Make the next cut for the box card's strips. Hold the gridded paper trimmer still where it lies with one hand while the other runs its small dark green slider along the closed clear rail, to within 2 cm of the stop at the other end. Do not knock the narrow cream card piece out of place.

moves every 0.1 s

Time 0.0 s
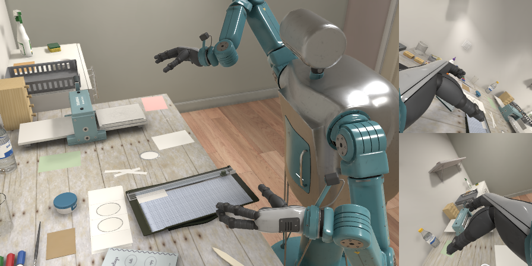C530 R473614564410532470468500595096t515488623i521606624m504606625e549570613 L527636414443513581582500558096t515512623i521394624m504394625e610689414

hold
Rm500498500
Ri498500500m500481499
Ri496500500m500456485
Ri495500500m501444462
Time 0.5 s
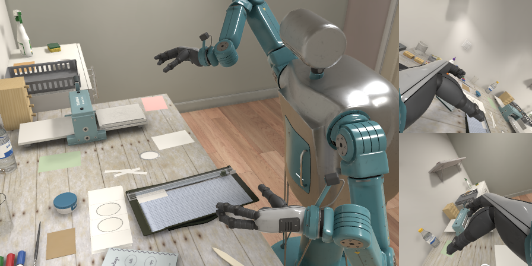C530 R473614564410532470468500595087t515488623i519605624m504574618e549570613 L527636414443513581582501558096t515512623i521394624m504394625e610689414

Rm502457456
Ri498500500m502481467
Rm501495486
Rm501498493
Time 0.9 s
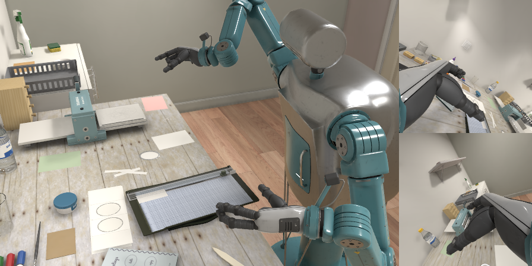C530 R473614564410532470468500595072t515488623i516605624m506544579e549570613 L527636414443513581582501558096t515512623i521394624m504394625e610689414

Ri499499500m500500495
R499502503500498500500t500506501i499494501e499507509 L498502502
R497506509501495500500t500511501i500489501e499518522 L494504506499500499500
R493512518502491499500t500512501i500486501e505530537 L489507512497499498500
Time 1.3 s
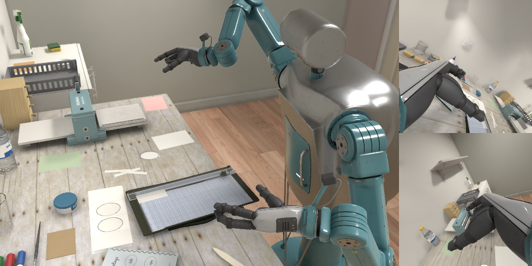C530 R472615566411532467465499594063t515493624i515599625m506544574e549574617 L526637415443514581582500558096t515512623i521394624m504394625e610689415

R490519526503487498500t500513500i500487500e514542548 L484511517496499498500
R489525530503484498500t500513500i500487500 L481514521495499498500
R491530530504483498500t500513500i500488500 L479515523495498497500
R496530523504484499500t500513500i500487500e526560539 L482514521496498497500
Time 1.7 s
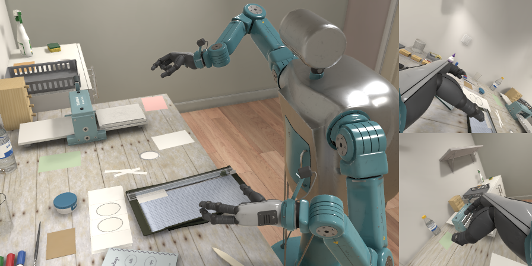C530 R468627578423537449443496582036t515511624i515580625m506544574e557595638 L517643425442523578580501560096t515512623i521394624m504394625e608691416

R500526514503487499500t500512500i500488500e521549525 L487512517497499498500
R502522508502490499500t500510500i500489500e517541517 L490510514497499499500
R502521506502491499500t500509500i500495500 L490509513497499499500
R504519502502491499500t500499500 L491508512497499498500
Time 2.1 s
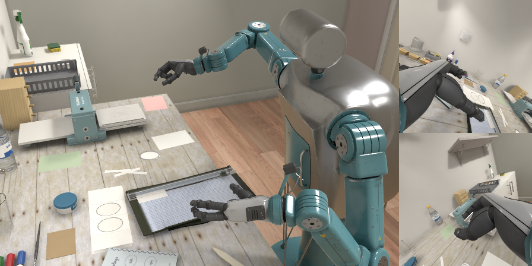C530 R469636581432540438431494572019t515523624i515569625m506544574e565613646 L512648431441527576579502561096t515512623i521394624m504394625e606692419

R506517498502492499500t501511498i502486497m500500499e509501502 L493507511
R507515497502493499500t500502500i500498500m500500501e508503502 L494507510498499499500
R507515498501494499500t500509498i500493498m500500499e508510503 L493507511498500499500
R507515497501493499500t499499501i498506501m500500501e509517504 L493507511498500498500
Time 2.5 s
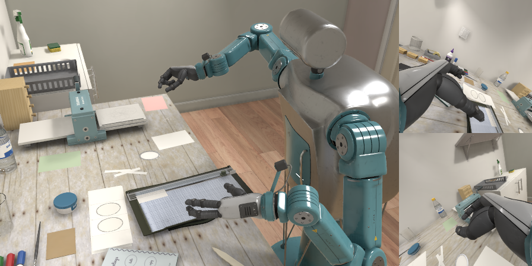C530 R472643579439542433424493564010t515528623i516563624m506544574e569615648 L509651435441530575579502561096t515512623i521394624m504394625e605693420

R509515493502492499500i499504501e507519503 L493508511497499498500
R511515490502491499500t500497501e507515503 L493509514497499499500
R512516488502490498500e505514502 L492510515497499499500
R513518486503489498500e504512501 L491511517497499498500
